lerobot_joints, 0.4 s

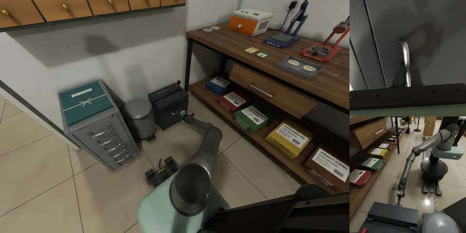R joints 72 115 60 52 56 22 -65, 658 -406 229, 95 -1 -31, -31 0 -95, 9. Torso joints 148. Camera -5 105 1155, 52 -38 -77, -59 -81 0
{"j1.pos": 71.6, "j2.pos": 115.1, "j3.pos": 60.4, "j4.pos": 51.6, "j5.pos": 55.8, "j6.pos": 22.3, "j7.pos": -65.3, "grip.pos": 9, "t1.pos": 148.3}

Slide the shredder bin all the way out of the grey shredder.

{"j1.pos": 77.8, "j2.pos": 115.0, "j3.pos": 60.2, "j4.pos": 58.5, "j5.pos": 55.3, "j6.pos": 20.5, "j7.pos": -68.5, "grip.pos": 8, "t1.pos": 148.1}
